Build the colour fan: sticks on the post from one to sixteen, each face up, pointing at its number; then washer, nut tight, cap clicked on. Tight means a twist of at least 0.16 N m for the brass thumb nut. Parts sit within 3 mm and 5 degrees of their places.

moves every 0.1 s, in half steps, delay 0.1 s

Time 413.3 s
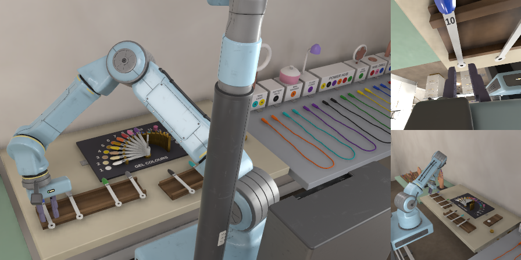C534 R422709447520593468586500552022e472609482

R509506486
R510512484
R509514488
R504512493
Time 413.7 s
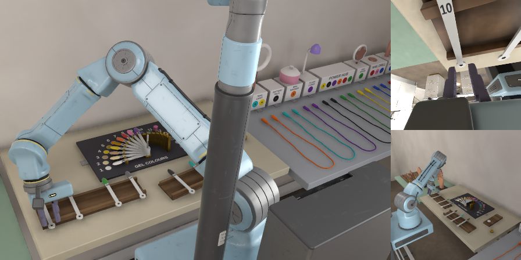C534 R423710445520593468586500552022e472609481

R503510497
hold
hold
R500500500500500502478
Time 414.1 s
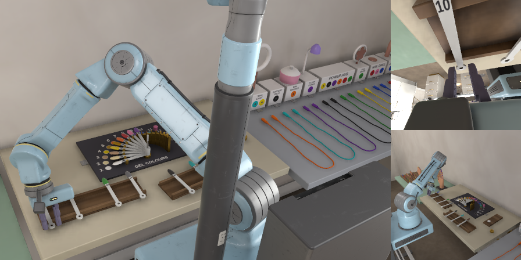C534 R424712444520593468586500552022e471610481

hold
hold
hold
hold
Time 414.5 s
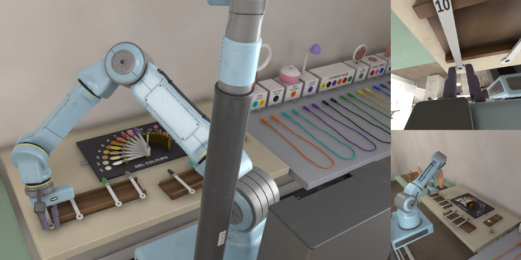C534 R424712444519593468586500552017e472610481

hold
R500490500
R502478500
R508458510
R515442526500502500500
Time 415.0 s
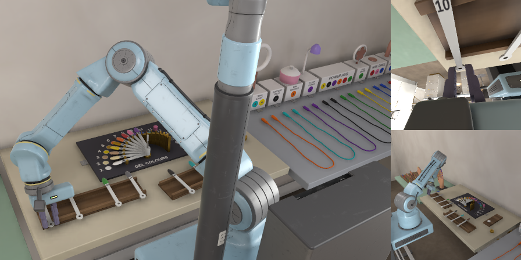C534 R424710444519593468586500552017e473608481

R530430548498506498500
R543426567498508498500e574448527
R552436581500508500500e581454532
R559450593500508500500
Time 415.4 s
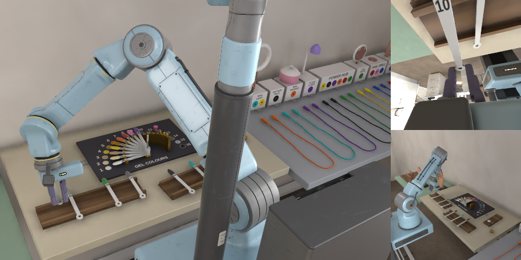C534 R430695454518593467587500548017e484598484

R564472600500510500500
R565490603500510498500
R567498605498510498500
R566500607500510500500e566500537
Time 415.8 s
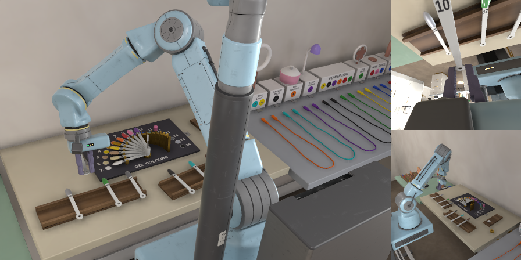C534 R444688475516593466591500542017e501591491

R565502605500510500500e564504537
R567502605500510500500e559506531
R565500605500510500500e554508526
R565500603500510498500e550510525
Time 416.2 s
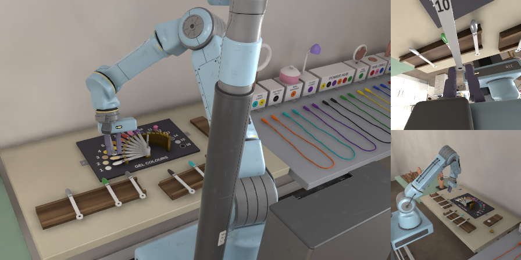C534 R458688498513593464594501535017e515592499

R562500598500508498500e543514526
R556500590500508500500
R545502575
R536504559500504500500
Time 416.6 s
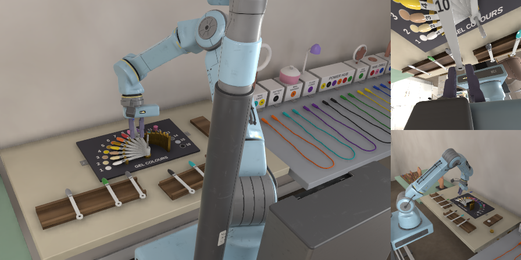C534 R472688520511592463596500528017e525594504

R521508535
R513510517
R503514505
R500516502
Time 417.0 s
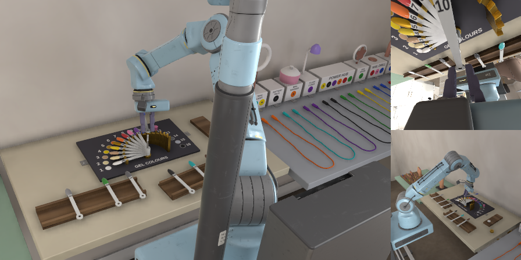C534 R478690529510592463596500527017e528597507

R500512500
R500506500
hold
hold
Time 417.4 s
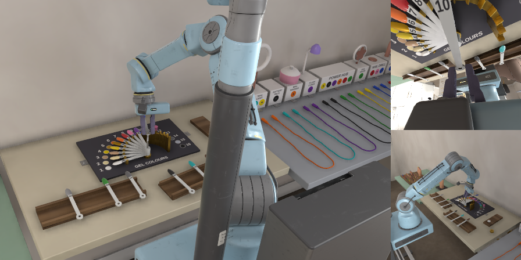C534 R478692529510592463596500527017e527598508

hold
R500502500
R500504500
R500508500
R500512500
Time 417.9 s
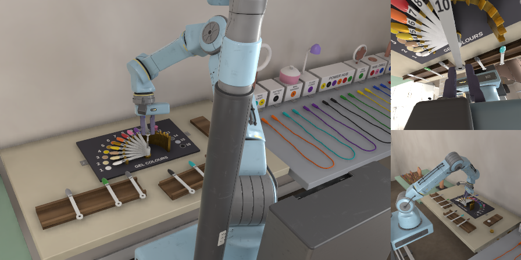C534 R478693529510592463596500527017e527599508

R500518500
R500522500
R500520500
R500518500
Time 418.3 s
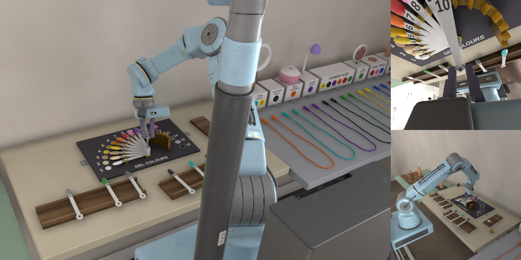C534 R478696529510592463596500527017e527601509

R500514500
R500510500
hold
hold
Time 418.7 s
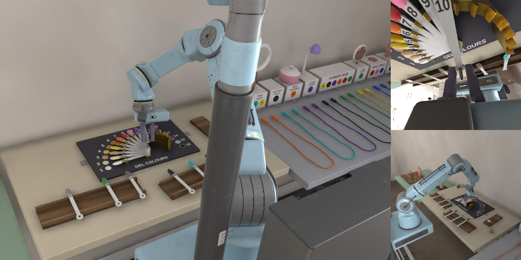C534 R478699529510592463596500527017e526602510

hold
R500504500
R500510500
R500516500
R500518500
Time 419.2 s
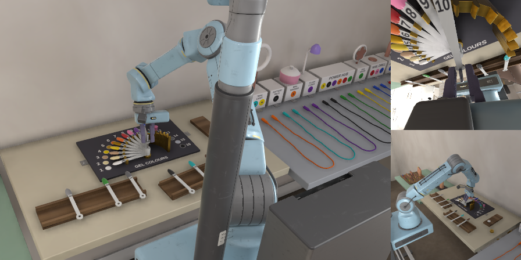C534 R478700529510592463596500527017e526603510

R500518500
R500518500e502514509
R500514500
R500508500
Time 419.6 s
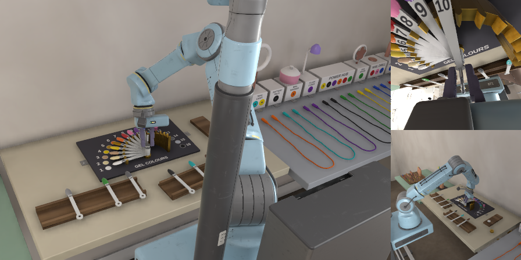C534 R478704529510592463596500527017e526606512

hold
R500502500
hold
hold
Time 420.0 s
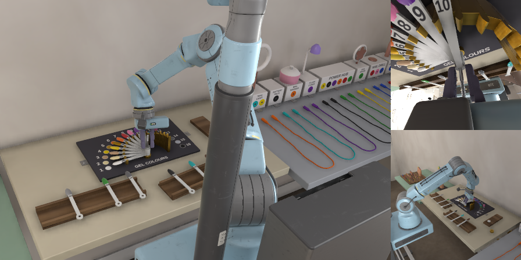C534 R478706529510592463596500527017e526606512

R500500500500500500510
R500500500500500500505
hold
hold
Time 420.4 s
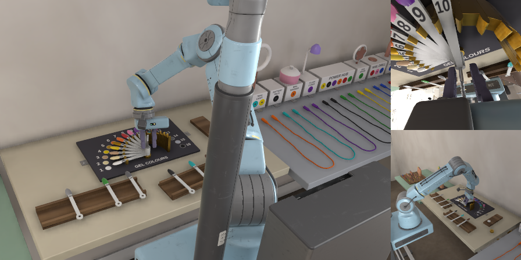C534 R478706529510592463596500527027e526606512

hold
R498496500
R498492500
R498482500
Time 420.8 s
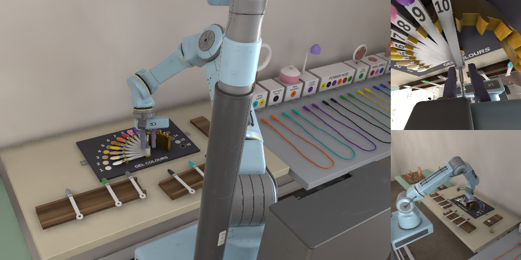C534 R478705529510592463596500527022e526606512

R500470500
R500442498
R510424494
R549440472500492500500
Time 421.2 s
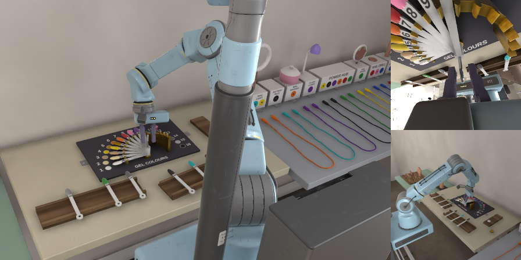C534 R478698529510592463596500527022e526602510

R591470450500484500500e564442463
R612498439500480500500e571450465
R612518439500478498500e562460469
R609536440500476498500
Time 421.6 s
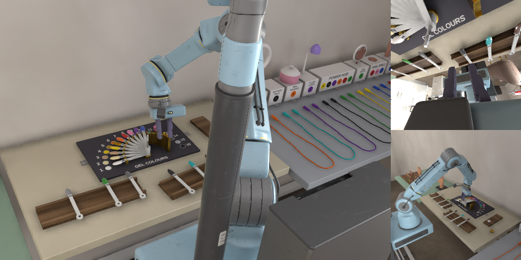C534 R494690519513593465593500536022e538589501

R605546443500478500500
R596548447500480500500
R582544453500482500500
R562542462500486498500
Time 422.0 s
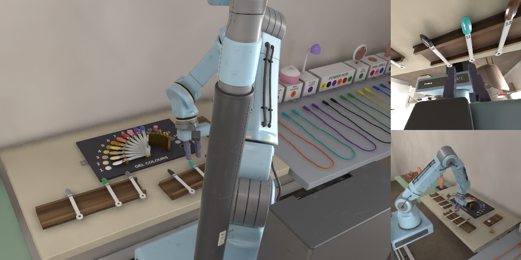C534 R517699507519593468586500551022e548585498

R543538473500492498500e512512511
R525530481500496500500
R513520488
R503510497
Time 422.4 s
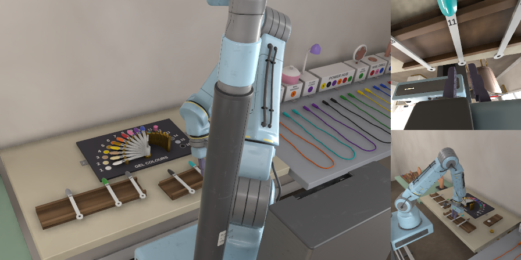C534 R527707500521593469582500557022e551587499

hold
hold
R500500500
R502500498
R506504493
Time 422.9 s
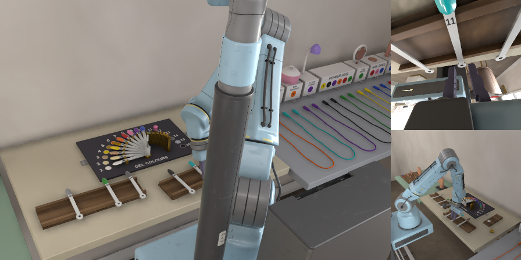C534 R527708500521593469582500557022e551588500

R509508488
R512510484
R509512486
R506514493
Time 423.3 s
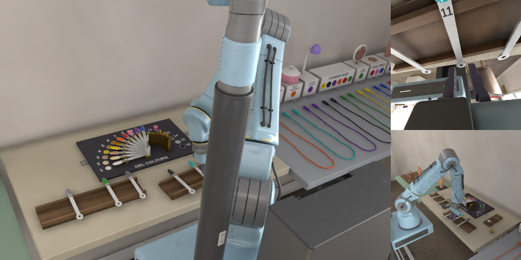C534 R529710497521593469582500557022e551588500

R502512498
hold
hold
R500500500500500498478
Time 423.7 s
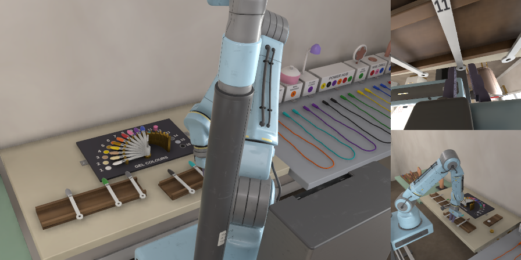C534 R530712496521593469582500557022e550589501

hold
hold
hold
hold
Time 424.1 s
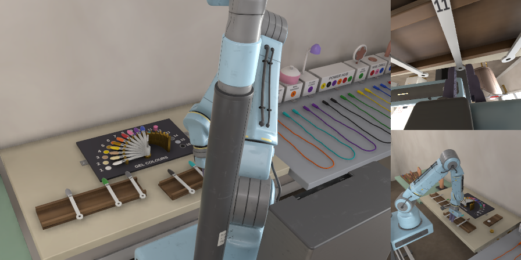C534 R530712496522593469582499557017e550589501

hold
R500490500
R498476500
R487458505500504500500
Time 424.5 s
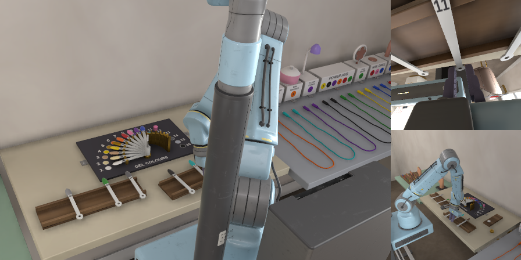C534 R530710496522593469582499557017e550589501

R472442516500508500500
R450428532500518502500e505470468
R431426542500526502500e497478477
R415436553498530500500e480494496
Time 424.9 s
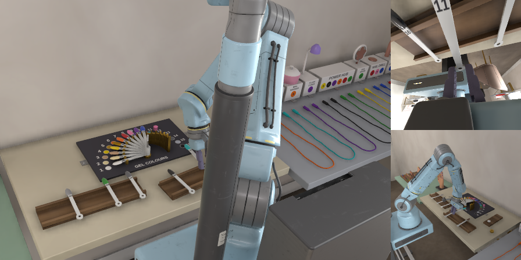C534 R522697501518593468587499549017e551582494

R401452560498532500500e468512515
R393474566500532502500
R393492566500532502500
R395500565500532502500
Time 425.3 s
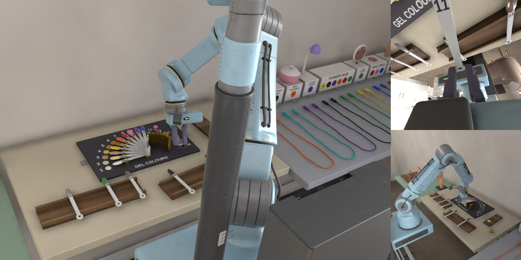C534 R501688515511593464596500527017e544583496

R405502559500528500500
R421502550500522500500e458540532
R440504538500516500500e470534526
R464508525
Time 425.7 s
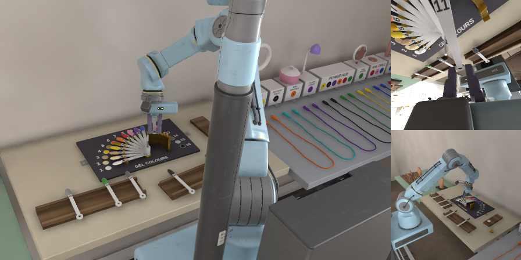C534 R482688527504592462600499508017e533593504

R479512512502504502500
R493516505
R500514502500500500500
R500512500
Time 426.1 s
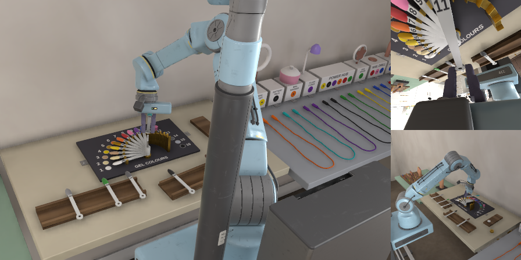C534 R478691529502593462600500505017e530597507

hold
hold
hold
R500504500
R500506500
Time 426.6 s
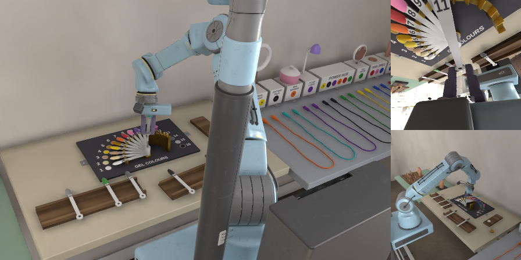C534 R478692529502593462600500506017e530597507

R500510502
R500512500
R500516500
R500520500
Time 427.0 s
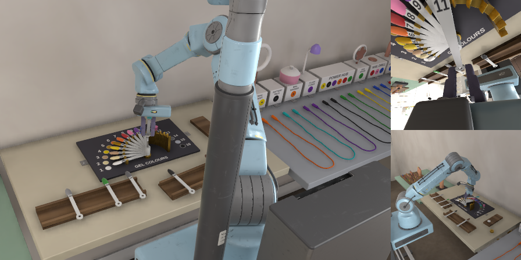C534 R478694529502593462600500506017e529599508

R500522500
R500520500
R500514500
R500508500
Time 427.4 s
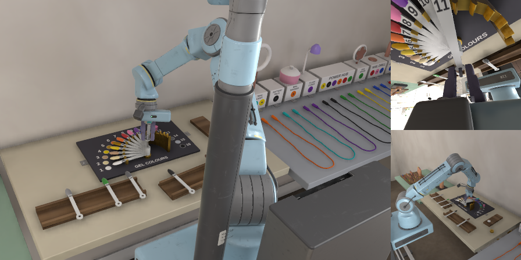C534 R478699529502592462600500506017e528601510

hold
hold
hold
R500508500
R500514500
